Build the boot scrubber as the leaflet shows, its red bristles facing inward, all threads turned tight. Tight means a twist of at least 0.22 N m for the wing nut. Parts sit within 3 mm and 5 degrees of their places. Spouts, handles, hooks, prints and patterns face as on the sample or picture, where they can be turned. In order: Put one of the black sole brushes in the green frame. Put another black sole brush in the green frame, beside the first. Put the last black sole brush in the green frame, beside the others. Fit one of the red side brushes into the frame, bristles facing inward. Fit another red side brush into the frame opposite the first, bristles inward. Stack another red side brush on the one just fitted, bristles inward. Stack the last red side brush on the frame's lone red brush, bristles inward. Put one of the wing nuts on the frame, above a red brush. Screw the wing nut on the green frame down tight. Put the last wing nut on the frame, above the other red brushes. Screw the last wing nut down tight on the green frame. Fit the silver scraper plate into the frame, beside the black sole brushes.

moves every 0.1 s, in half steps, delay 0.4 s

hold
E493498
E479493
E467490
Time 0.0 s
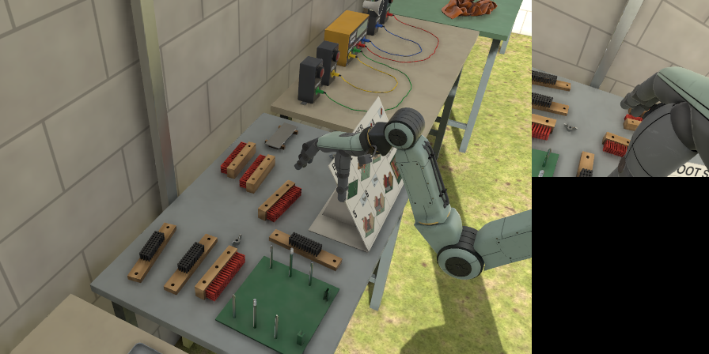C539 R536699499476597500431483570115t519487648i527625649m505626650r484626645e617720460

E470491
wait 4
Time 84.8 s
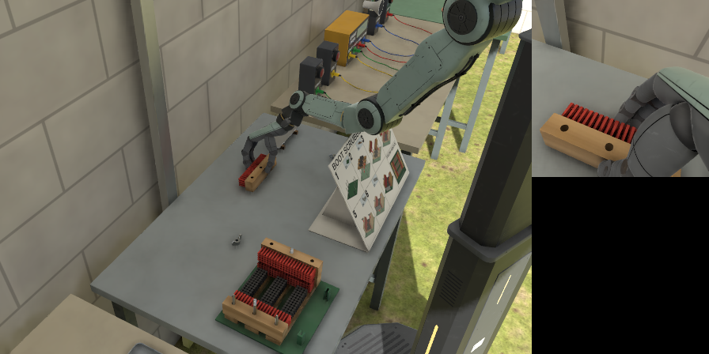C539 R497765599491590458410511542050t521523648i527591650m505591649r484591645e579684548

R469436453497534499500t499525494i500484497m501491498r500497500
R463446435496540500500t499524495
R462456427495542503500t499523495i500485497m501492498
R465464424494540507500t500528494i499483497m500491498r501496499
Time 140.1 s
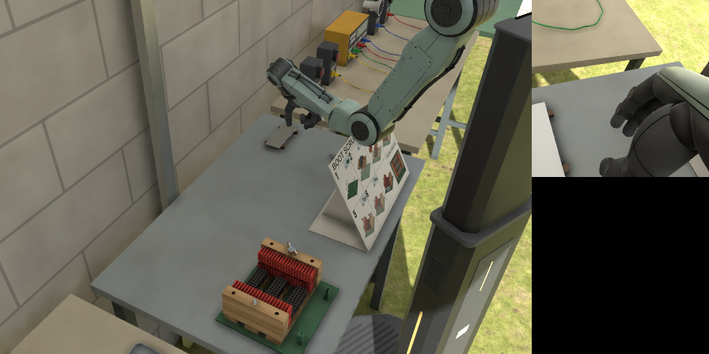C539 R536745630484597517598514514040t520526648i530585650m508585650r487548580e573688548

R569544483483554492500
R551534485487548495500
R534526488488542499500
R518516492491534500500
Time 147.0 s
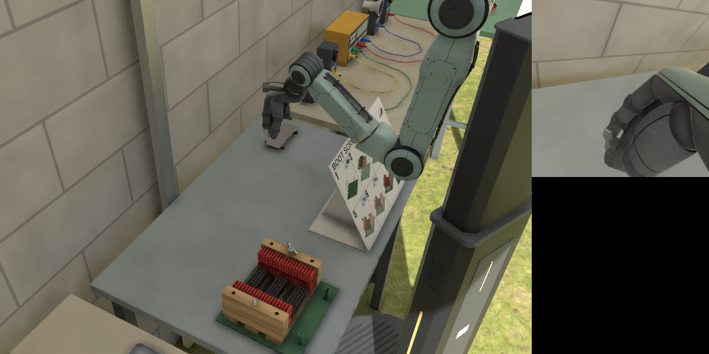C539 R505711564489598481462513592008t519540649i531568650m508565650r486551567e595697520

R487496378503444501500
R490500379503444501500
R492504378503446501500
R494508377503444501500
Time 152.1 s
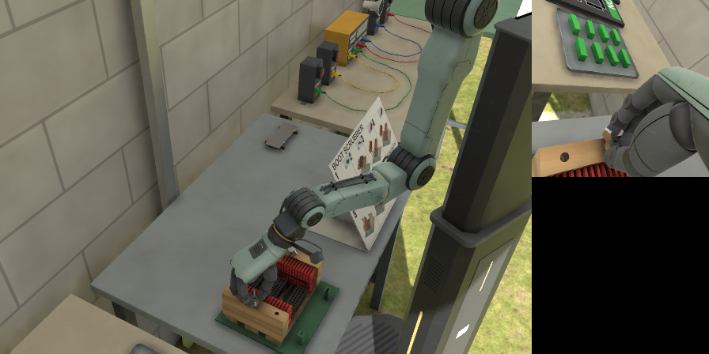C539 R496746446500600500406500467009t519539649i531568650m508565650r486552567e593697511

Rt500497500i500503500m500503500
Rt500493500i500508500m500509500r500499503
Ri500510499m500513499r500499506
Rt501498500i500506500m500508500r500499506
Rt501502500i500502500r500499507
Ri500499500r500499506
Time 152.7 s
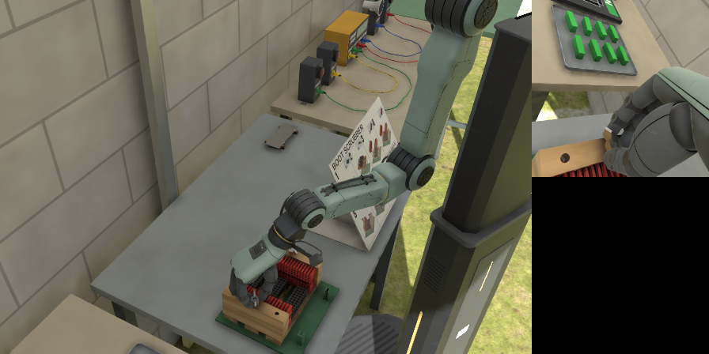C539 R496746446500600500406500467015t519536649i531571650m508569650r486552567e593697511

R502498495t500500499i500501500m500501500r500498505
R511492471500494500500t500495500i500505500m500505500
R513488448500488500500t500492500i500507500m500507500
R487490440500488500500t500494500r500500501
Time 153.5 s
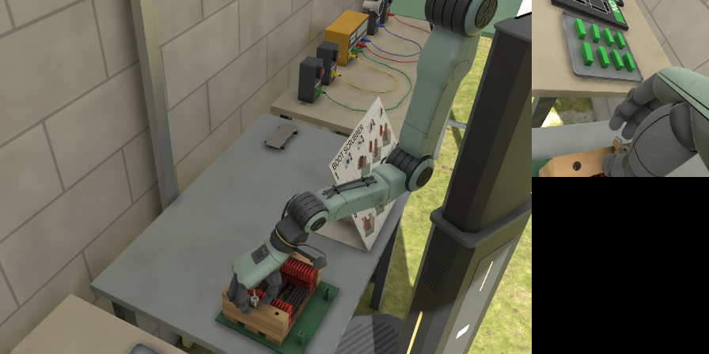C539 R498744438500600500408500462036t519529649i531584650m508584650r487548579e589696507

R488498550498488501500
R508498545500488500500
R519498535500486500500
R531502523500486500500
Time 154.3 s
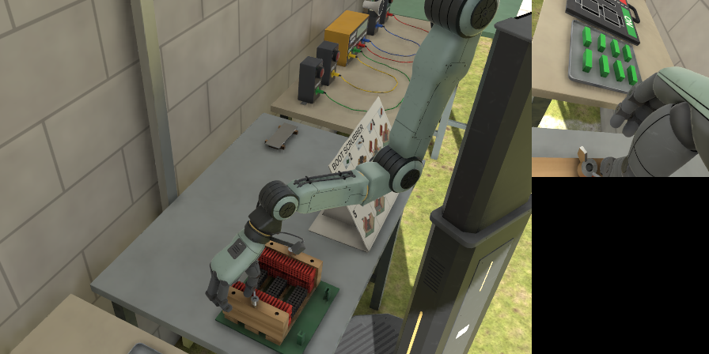C539 R487744446500600500418500443038t519528648i531585650m508585650r487549580e586696508

R510500456500488500500t503497501
R490500459500488500500
R475500465499488498500t504501500
R467500480499486498500t503503500
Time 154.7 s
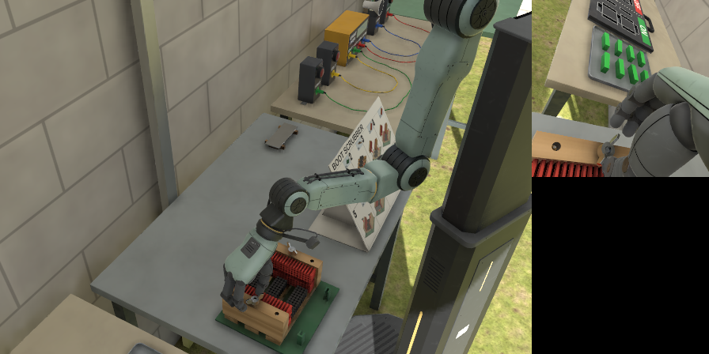C539 R496744444499600500424500435040t517527649i531585650m508585650r487549580e589696510

R462498498500486500500t502505499
R466498516498488501500t500506499
R474500530498488501500t497506499
R492500539500486500500
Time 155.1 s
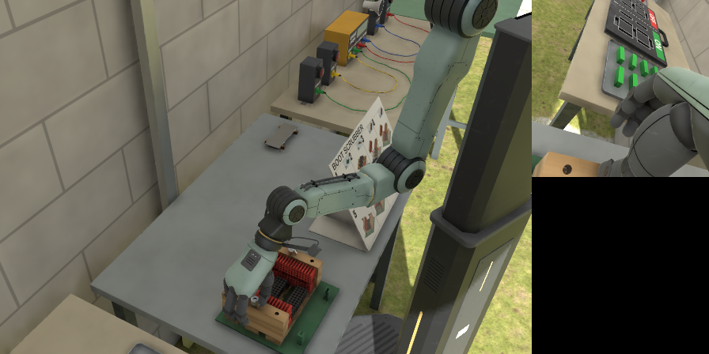C539 R493744435500600500431500428045t521522649i531585650m508585650r487549580e582695505

R506500541501486502500t494502500
R525502535501486502500t494499500
R540504523500486500500t495496500
R545502506500486500500t497494501
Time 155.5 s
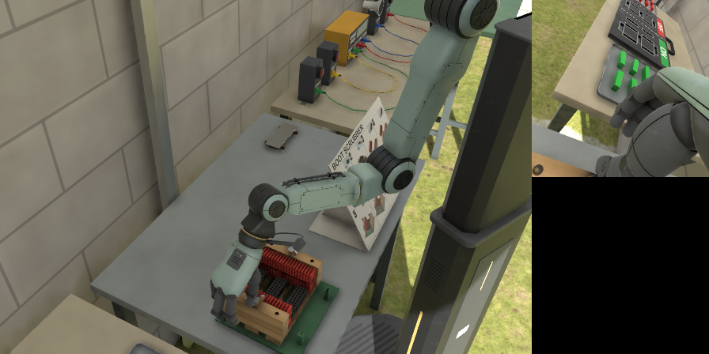C539 R487744439500600500439500421038t525528649i531585650m508585650r487549580e578694505

R544502486501488497500t500494501
R535502471501488497500t502495501
R519502460500486500500t504496500
R498500459500486500500t505499500
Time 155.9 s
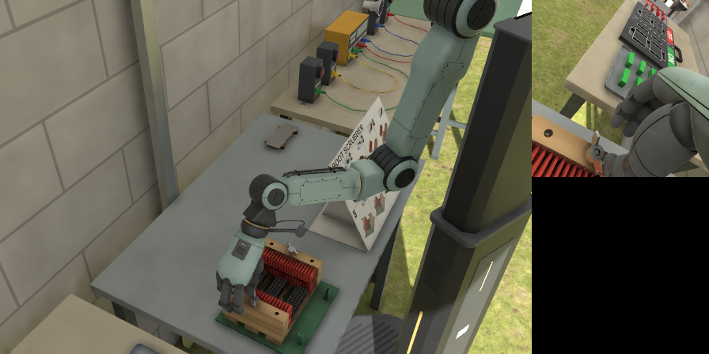C539 R493744445499600500447499415035t517531648i531585650m508585650r487549580e584696509

R484500461500488500500t505501500
R470498474500488500500t504504500
R463498491500486500500t502506500
R462498509498486501500t499508499
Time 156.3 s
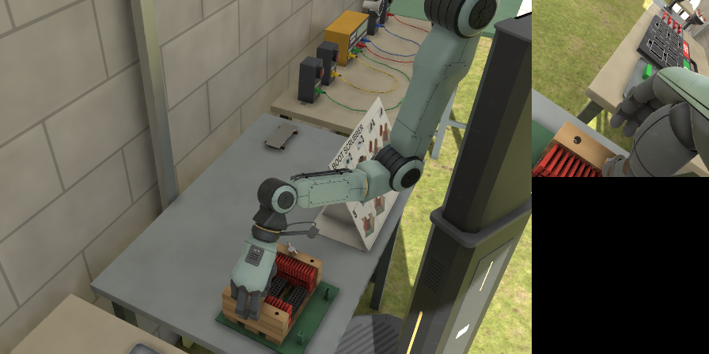C539 R499745438499600500457500410044t516522649i531585650m508585650r487549580e582695507

R468500526498486501500t496507499
R482500537500488500500t495505499
R497500541500488500500t494501500
R501502530500492500500t494498500
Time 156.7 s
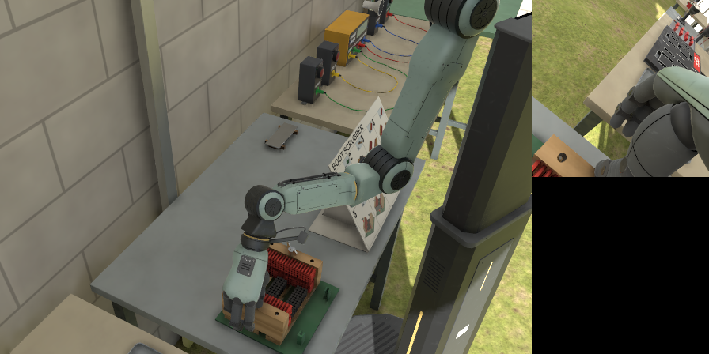C539 R493745434500600501466501406043t524523649i531585650m508585650r487549580e574693503

R501502513t496495501
Rt498494501
Rt499494501
Rt500494501
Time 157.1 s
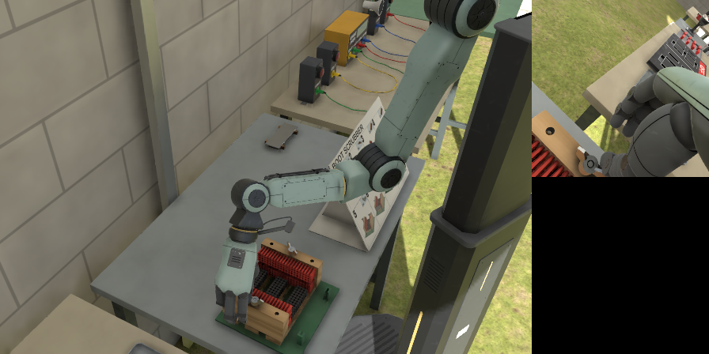C539 R490744440499600500475500403034t520532648i531585650m508585650r487549580e572692505

Rt501494501
hold
Rt502495500
R504500503500498500500t502496500
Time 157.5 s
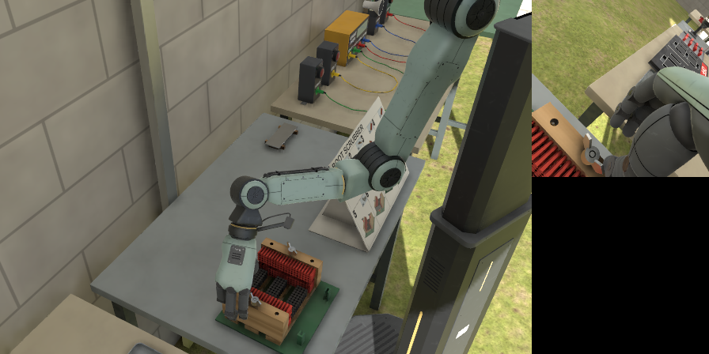C539 R490745441500600500475500403037t517529648i531585650m508585650r487549580e572692505

R518500511500494500500t502496500
R533500520500490500500t502497500
R543502511500488500500t503498500
R544500495500486500500
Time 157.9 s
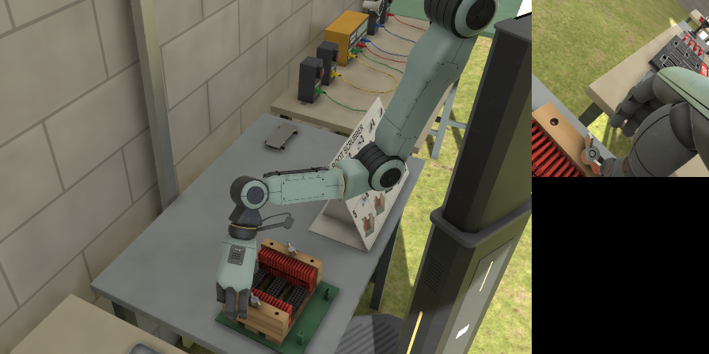C539 R490745441500600500475500403040t518526649i531585650m508585650r487549580e572692505

R537500476500486500500
R525500464499488498500t503501501
R507500459499488498500t503502501
R490500460500486500500t502504500
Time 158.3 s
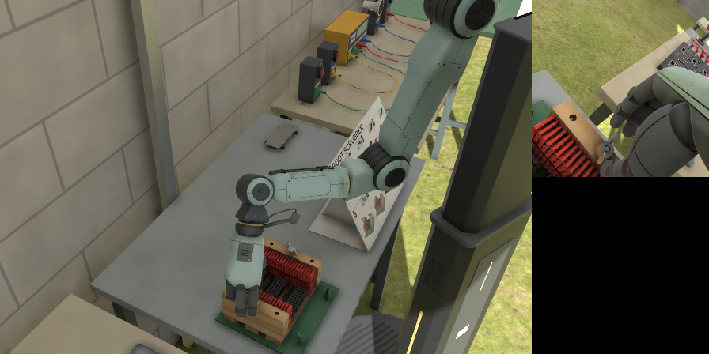C539 R497745444499600500483500401043t518524648i531585650m508585650r487549580e577694507

R473500471500486500500t501506500
R465500486500488500500t500507499
R461498503498488501500t498507499
R466498518498486501500t496505499
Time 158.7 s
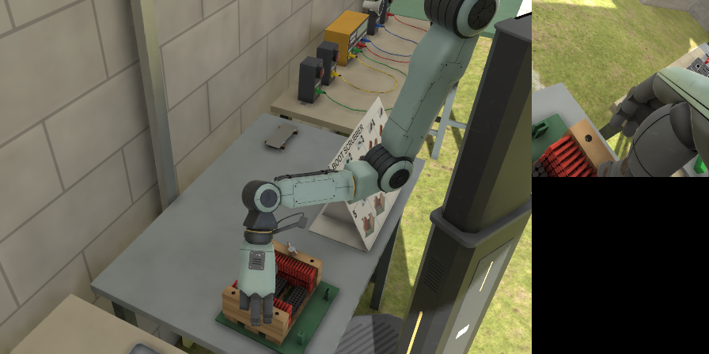C539 R501745436500600500494500400045t521521650i531585650m508585650r487549580e574693503

R478500534500486500500t495503499
R492500544500486500500t495500500
R511502543500486500500t496496500
R528502537500488500500t497494501
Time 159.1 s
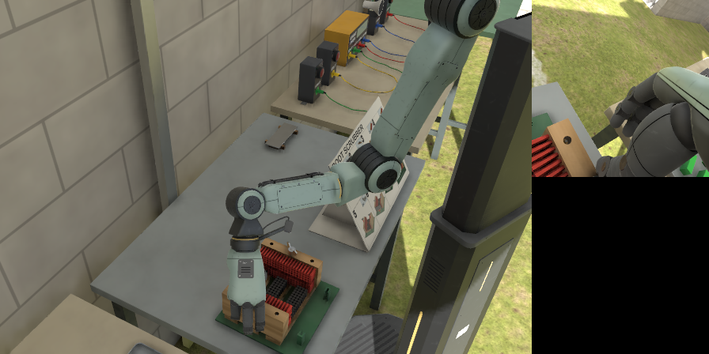C539 R494745434500600500504500400038t524529649i531585650m508585650r487549580e565689500

R541502521502488499500t499492501
R544502504502486499500t501493501
R542500485500486500500t503495501
R533500471499486498500t505498501
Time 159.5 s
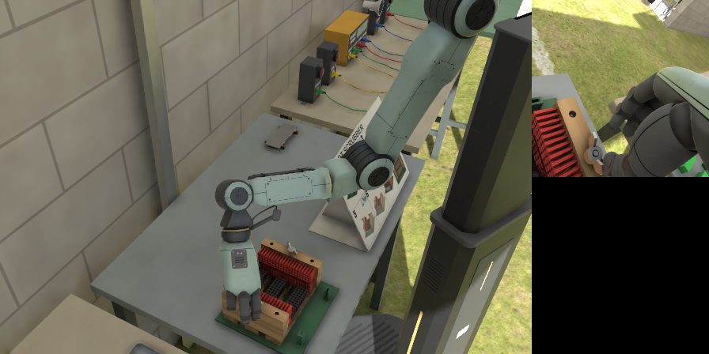C539 R494745442500600500515500401034t517533648i531585650m508585650r487549580e566690503

R515500462499488498500t505501500
R497500460500488500500t504504500
R480500467500486500500t503506500
R468500478500486500500t501507499
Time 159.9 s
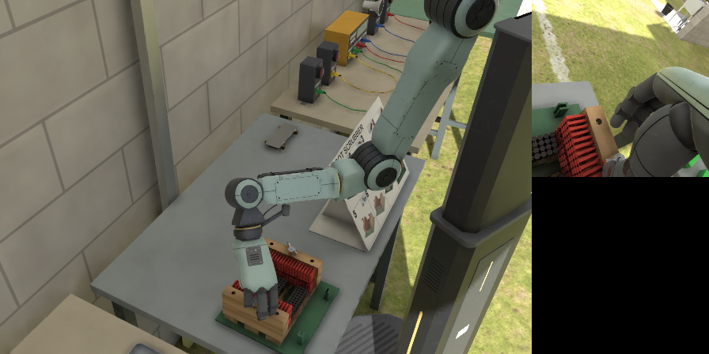C539 R503745442499600500525500403044t516522649i531585650m508585650r487549580e570691503

R463500495500488500500t498506499
R462498513500488500500t495505499
R470498530498486501500
R482500542498486501500t494499500
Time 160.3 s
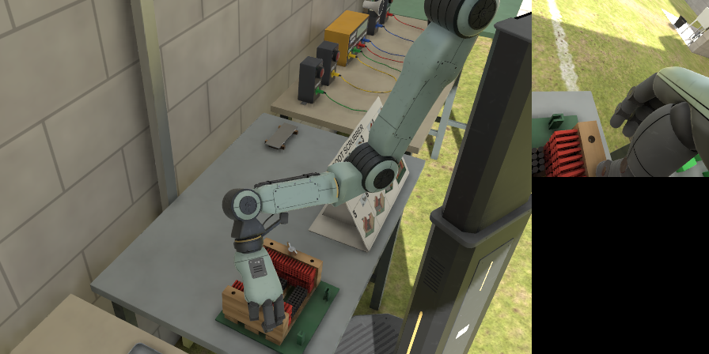C539 R502745434500600500535500406043t524523649i531585650m508585650r487549580e562688498

R501502546500486500500t495496500
R521502541502486499500t497494501
R538502529502486499500t499493501
R543500516500486500500t502494501
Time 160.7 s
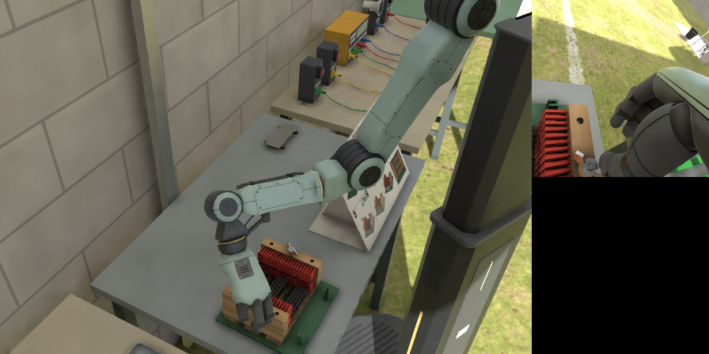C539 R495745437500600500544500410034t521533648i531585650m508585650r487549580e556685497

R534500506500486500500t505496501
R521500501502484499500t508500501
R512500501502482499500t510503501
R504500503499482498500t511506500
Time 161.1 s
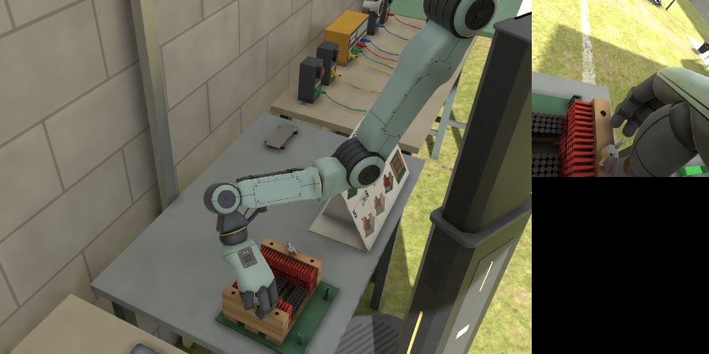C539 R500745445500600500553500415040t513526648i531585650m508585650r487549580e560687500

R482500508501482497500t511508500
R464500512502480499500t510509499
R468498508500482500500t506507499
R486500502500488500500t498501500
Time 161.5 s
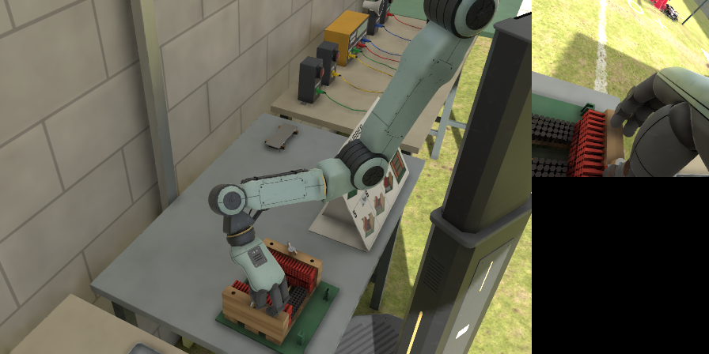C539 R503745445499600500564501423047t514519649i531585650m508585650r487549580e559686499

R497500499500494500500t495499500
hold
hold
Rt499501500i500499500m500498500
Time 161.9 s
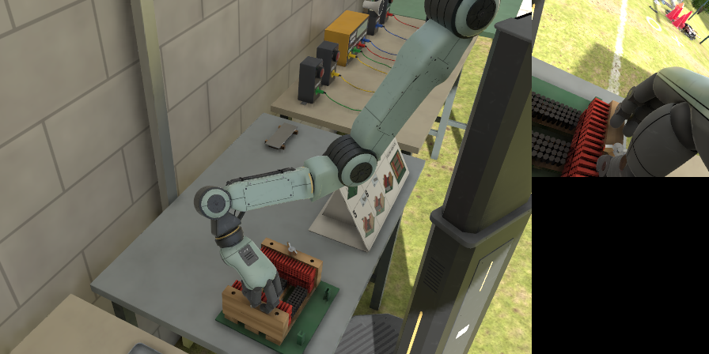C539 R498745447500600500574500433038t525529648i531585650m508585650r487549580e550681496

Rt499505500i500495500m500495500
Rt500508500i500492500m500495500
Rt500504500i500495500m500495500
Rt500504500i500495500m500495500
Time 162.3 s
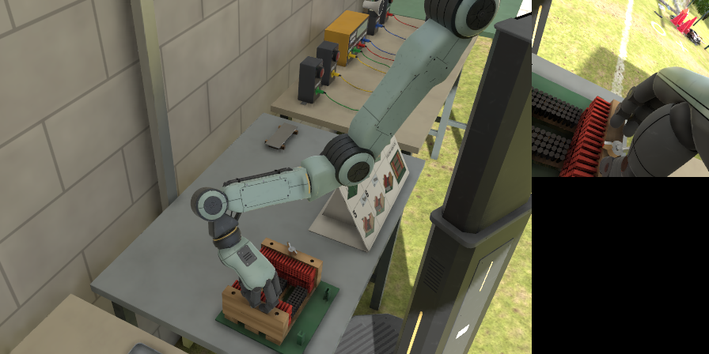C539 R498745447500600500576500434039t520527649i531585650m508585650r487549580e550681496

Rt500503500i500496500m500495500
Rt500504500
Rt500502499i499499499m500498499
Rt500506498i499497499m500496498r500500498
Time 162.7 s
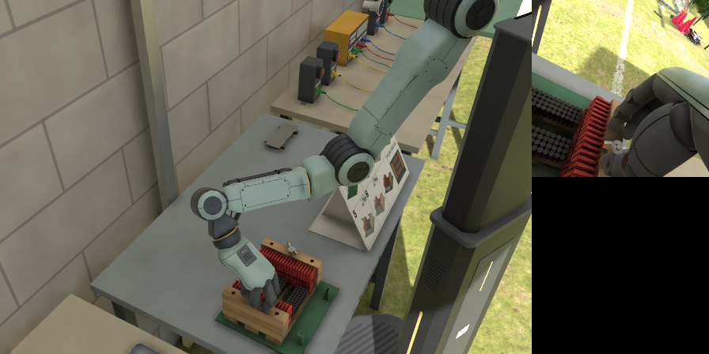C539 R498745447500600500575500434027t520533649i531579650m508580650r487549580e550681496

Rt500499500i500501500m501500500r500499500
Rt500503500i500498500m500498500r500500499
Rt500506499i500497500m500497500r500500497
Rt501511497i499495499m500495498
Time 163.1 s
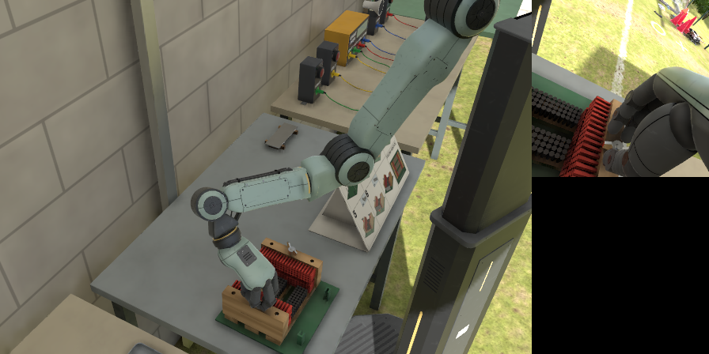C539 R498745447500600500575500434016t520539647i530574649m508574649r487549579e550681496

R500500500500502500500t500496501i500503501m500504501r500500502
R500500500500516500500t499493502r500500503
R502500499500530500500t499491502m500506501
R504500498500536500500t500496501m500502500
R502498499500538500500t500499500
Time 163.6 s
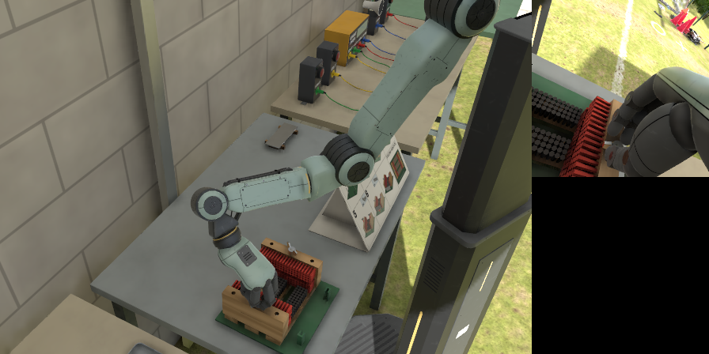C539 R498745447500600500575500434009t520543647i530571649m508571648r487549576e550681496

R500500500500538500500t500501500
R502500499500538500500m500499500
R502500499499538503500
R502500499499536503500
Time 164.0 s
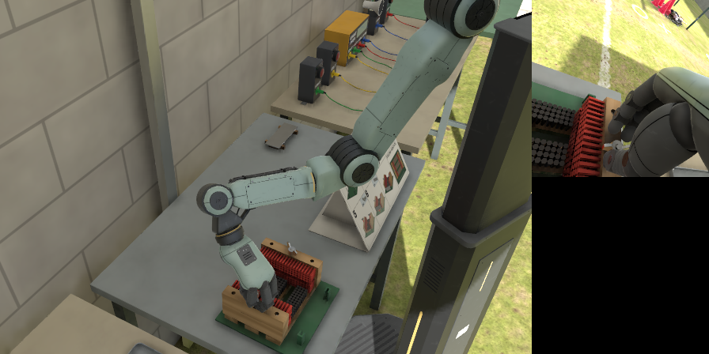C539 R498745447500600500559500419023t519535649i530576650m508577650r486549579e557686500

R502500499500536500500
R499500498500538500500t502502500
R499502498500538500500
R499502498500538500500t504503499m500497499
